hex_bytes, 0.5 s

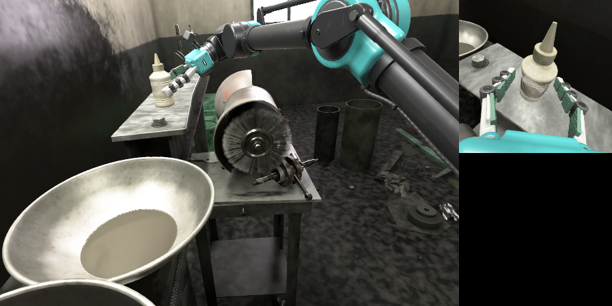R -210 182 801, -80 44 -42, -47 0 88, 84. Camera 1206, -3 46 89, 100 7 0

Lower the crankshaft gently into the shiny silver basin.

8657FC47E7F27ED7FF472
